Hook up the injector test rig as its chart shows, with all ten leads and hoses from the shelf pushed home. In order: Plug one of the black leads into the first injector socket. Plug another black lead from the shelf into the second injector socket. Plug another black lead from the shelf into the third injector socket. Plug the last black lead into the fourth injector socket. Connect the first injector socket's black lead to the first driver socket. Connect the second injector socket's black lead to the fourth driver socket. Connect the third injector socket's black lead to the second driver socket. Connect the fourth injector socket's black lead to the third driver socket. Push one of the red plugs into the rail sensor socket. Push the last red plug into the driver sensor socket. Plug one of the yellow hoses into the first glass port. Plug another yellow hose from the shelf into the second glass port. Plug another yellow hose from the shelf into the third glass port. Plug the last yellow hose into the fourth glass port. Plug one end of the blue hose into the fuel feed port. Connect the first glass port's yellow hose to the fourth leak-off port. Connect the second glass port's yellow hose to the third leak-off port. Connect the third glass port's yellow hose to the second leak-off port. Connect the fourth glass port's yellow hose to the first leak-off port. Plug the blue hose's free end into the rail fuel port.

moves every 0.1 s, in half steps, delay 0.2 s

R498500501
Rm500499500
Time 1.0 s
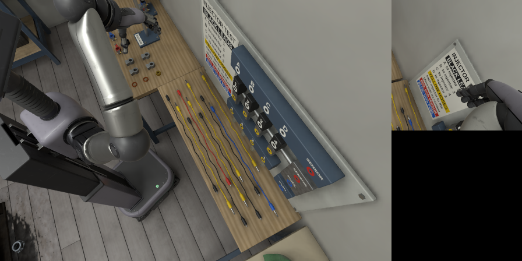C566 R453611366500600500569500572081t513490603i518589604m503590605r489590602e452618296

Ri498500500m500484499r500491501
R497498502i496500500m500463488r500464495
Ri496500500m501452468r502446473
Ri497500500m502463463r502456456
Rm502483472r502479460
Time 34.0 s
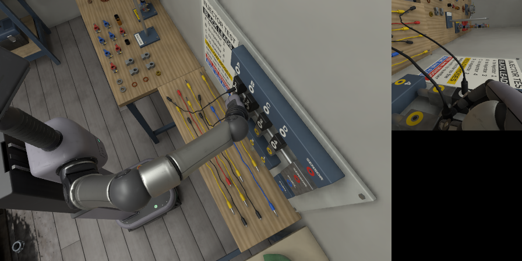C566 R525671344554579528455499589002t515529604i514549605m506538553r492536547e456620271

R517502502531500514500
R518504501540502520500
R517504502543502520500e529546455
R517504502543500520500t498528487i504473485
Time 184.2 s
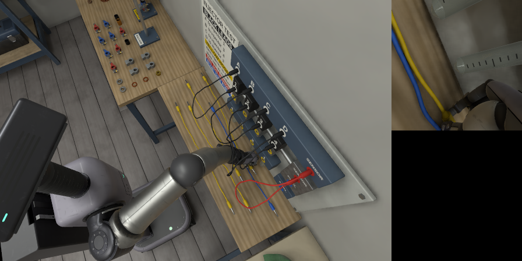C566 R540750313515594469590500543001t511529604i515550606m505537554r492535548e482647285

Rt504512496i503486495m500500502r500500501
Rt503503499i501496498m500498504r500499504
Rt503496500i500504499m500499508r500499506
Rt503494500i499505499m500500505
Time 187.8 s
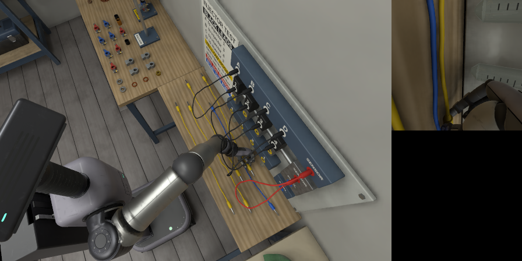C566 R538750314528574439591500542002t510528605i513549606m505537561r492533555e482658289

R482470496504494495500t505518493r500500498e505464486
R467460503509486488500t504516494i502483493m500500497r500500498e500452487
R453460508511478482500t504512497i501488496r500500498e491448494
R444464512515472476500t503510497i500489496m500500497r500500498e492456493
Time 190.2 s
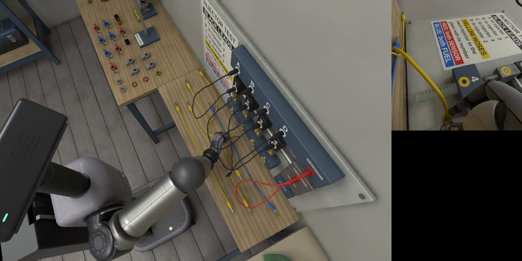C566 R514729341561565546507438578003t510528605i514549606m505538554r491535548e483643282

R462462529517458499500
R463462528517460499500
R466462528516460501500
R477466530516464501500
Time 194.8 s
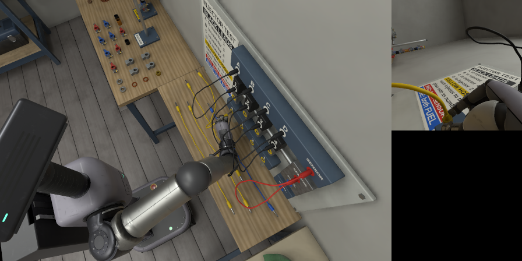C566 R511716355515551585468421553002t509528605i513549606m505538554r491535548e486647280

R506500505528506524500t503519493i502483493m500500499
R506500505527504525500t503522492i503480491
R508502507527504525500t504525490i504477489
R508500507523504523500t504527488i505474487
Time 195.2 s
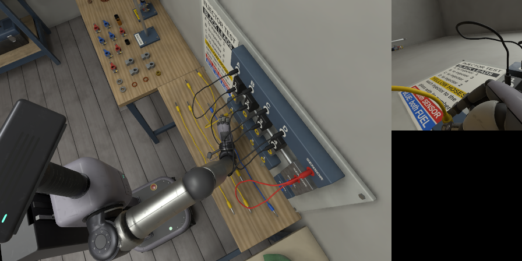C566 R512716356511539592481410540002t509528605i513548606m505538553r491536547e489656278

R509498508504504509500t505530486i506472485
R508494511482502493500t505532484i506470483
R508492511467502483500
R508492511460502480500
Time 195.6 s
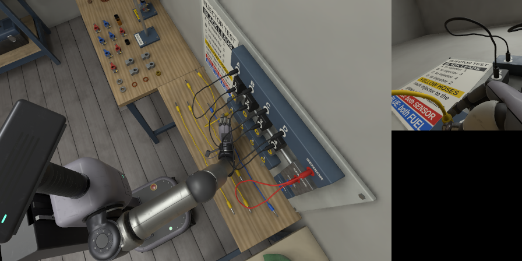C566 R512716357509531595491406532001t509529605i514548606m505538553r491536547e490663277

R506492511459500479500
R506490511456500478500
R506492511457500477500
R506492511459502479500
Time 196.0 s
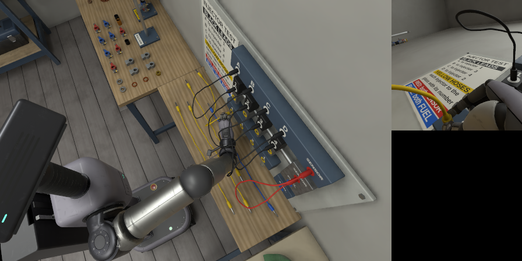C566 R513716358514550585482417552001t509529605i514548606m505538553r491536547e488652279

R506494508471502485500
hold
R508498504495500496500
hold
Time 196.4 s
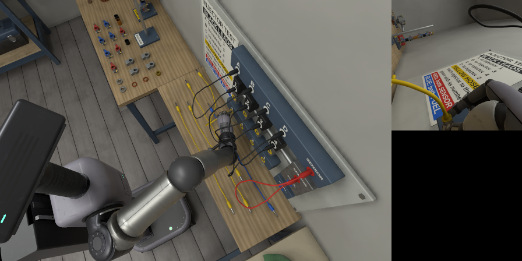C566 R513715359520566573474432569001t510529605i514548606m505538553r491536547e482642282

hold
R506500505
Rt503527488i504473486
R502500503t501512496i502488496
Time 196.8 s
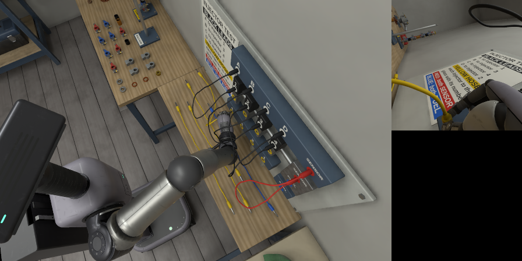C566 R513715359520566572473433569001t510529605i514548606m505538553r491536547e482641283

R498498501t500499500i500501500
Rt500498500i499502500
Rt500497500i499503500
R493500500502506493500t500497500i499503500
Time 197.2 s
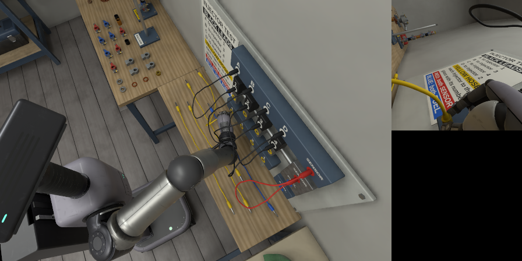C566 R513715359521566572473433569004t510527605i514549606m505538553r491536547e482641283

R489500498505514484500t501495499i499505499m500499503r500499503e499494498
R484502499509520478500t502498499m500498504r501498505
R486502498509524476500t502499500m500499506r501498506
R486502498511524474500t501501500i499501500m500500503r500499505
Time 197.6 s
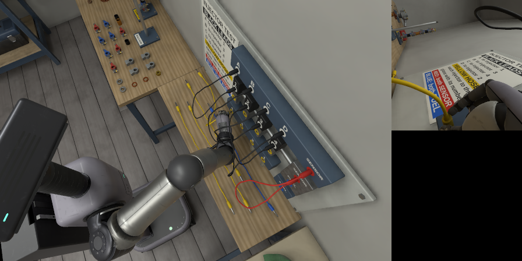C566 R513715359528563572473433569009t511523605i513553606m505537554r491536548e481640283

R485502496509524473500t501501500m500500502r500499504
R485504496509524473500i500499500m500500502e499510508
R486504498509524476500e507516500
R487504500509526476500m500500502e510522500
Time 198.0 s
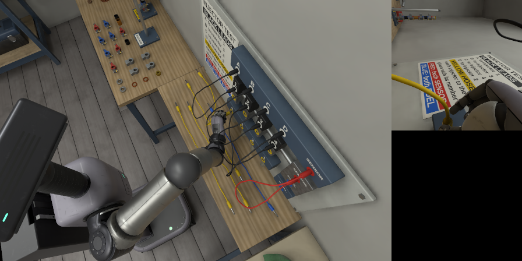C566 R511715358547553570473433569010t512524604i512556606m505536558r492534555e480640284

R490502500509524476500m500500502
R490502500509524476500e504528509
R488504501509524476500e511536504
R492502499508518481500m500501501e512530499
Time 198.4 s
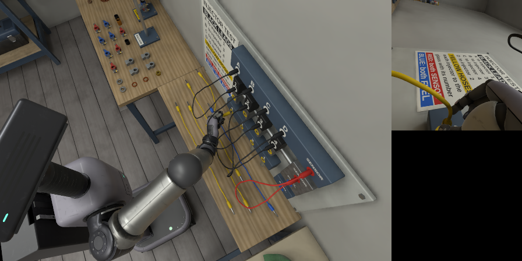C566 R510716358564541565473433569009t512524604i513555605m506536561r492533555e481643285

R496500498504510489500
hold
hold
hold
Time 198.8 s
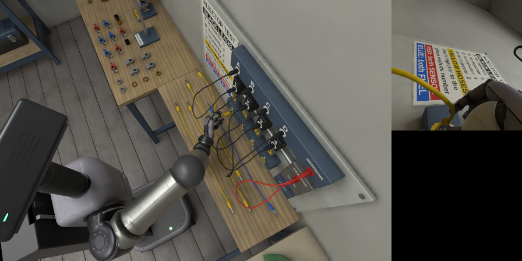C566 R509716357574532559473433569009t513524604i513555605m506537562r492533555e483648285

hold
hold
R501498502t500502500i500497500
Rt500504500i500495500
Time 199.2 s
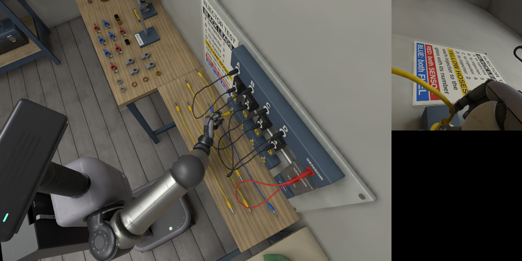C566 R509716357574532559473433569009t513524604i513555605m506537562r492533555e483648285

R501498502i500495500
R501500502t500504500i500495500
R509500506t500504500
R517500509t500502500i500496499
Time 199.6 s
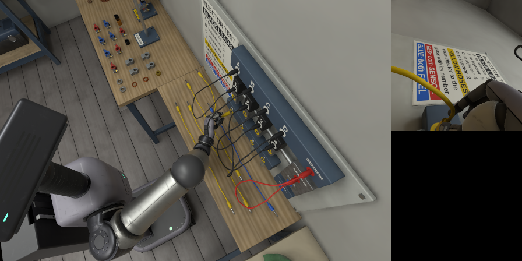C566 R510716358574532559473433569004t513527604i513550606m506537562r492533555e483648285

R524502512t502514495i503484494m500500498r500501499
R527502512t501513495i502486494m500500497r500500497
R534502515t500508498i501493498
R539502515t499507498m500500498r500500498
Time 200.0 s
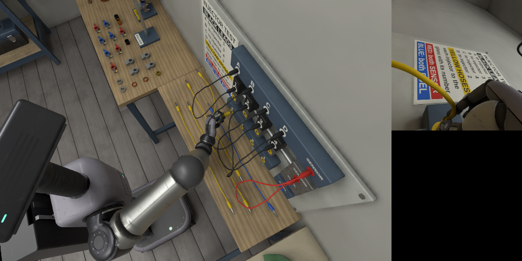C566 R511716359573532560473433569000t514529604i514546605m506537561r492534555e483649285

R543502517t499507498r500501499
R534504515
R516502505
R507502502
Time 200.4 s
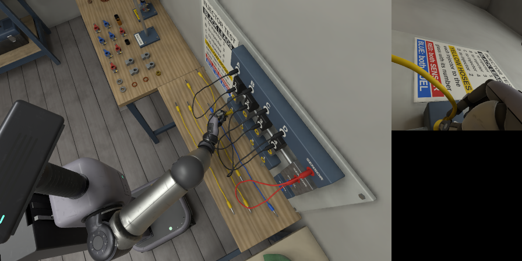C566 R514716360573532560473433569001t514528604i514547605m506537559r492534552e483650285

R504502502
hold
hold
R507500502
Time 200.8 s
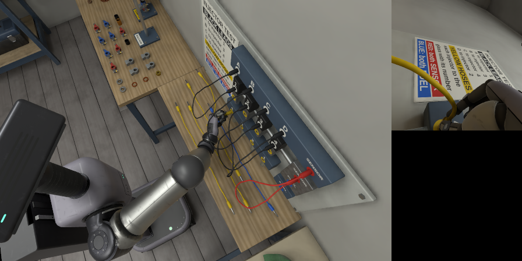C566 R513716360574532560473433569001t514528604i514546605m506537559r492535552e483649285

hold
Ri501494498
R504500502t499505499i500498499m500500501r500500501
R501500502t499500500i499504500m500500502r500499502
R500500500t499496500i499508500m500499503r500499503
R497498500i499508500
R491494494t499496500i499507500m500500502r500500502
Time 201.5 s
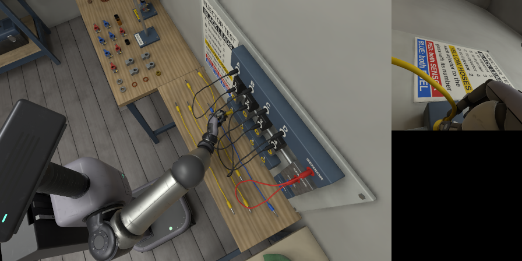C566 R513716360574532559473433569002t513528604i513548605m506537560r492534553e483649285

R482490486i499503500
R475488481i500501500
R471488479
R479490486
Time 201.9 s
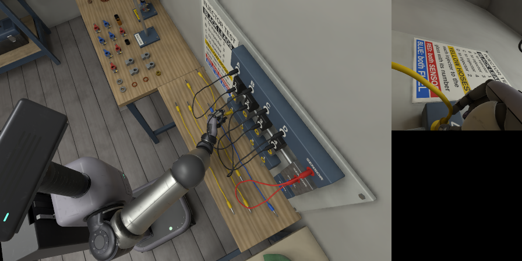C566 R512715358574532559473433569009t513524604i513555605m506537562r492534556e483648285

hold
hold
hold
R492502486498504501500
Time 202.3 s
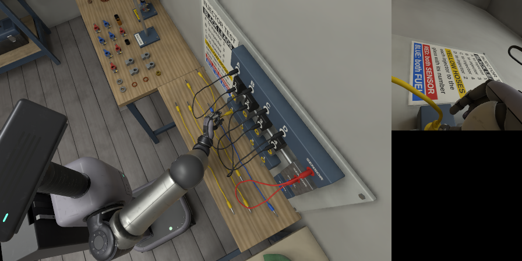C566 R509714356574532559473433569010t512523604i513555605m506537562r492534556e482646284

R486508468498508504500
R486524442495520506500
R492540423491530512500
R496550412488536514500
R496548412488538517500
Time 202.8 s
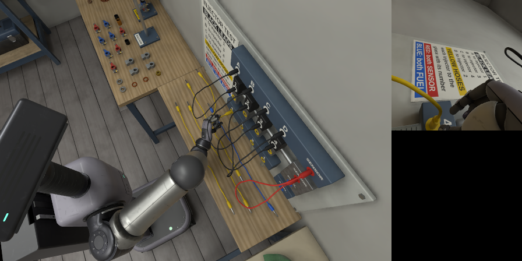C566 R507715352576534555478433571010t512523604i513555605m506537562r492534556e483645283

R498540418488540517500
R500532424486540518500e519510475
R504522432485538516500t500501500e520502470
R504516439483538518500e517496469
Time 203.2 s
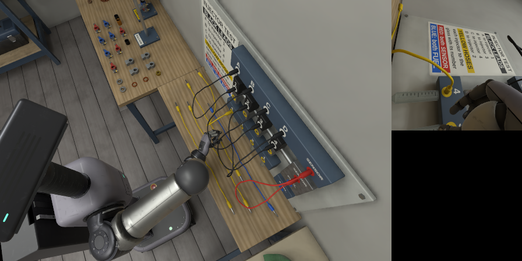C566 R507724336582545535501438578010t512523604i513555605m506537562r492534556e486648280

R505510444485538519500e511490474
R508506448485538519500
R509504453485536519500
R512502456483536521500
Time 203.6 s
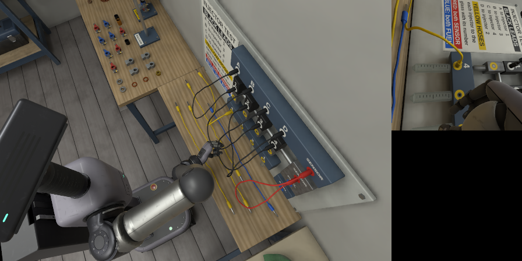C566 R508728324582556511526447581009t512524604i513555605m506537562r492534556e489647275

R514500462483536521500
R517500467483536521500
R522498473483536521500
R525500481484534522500
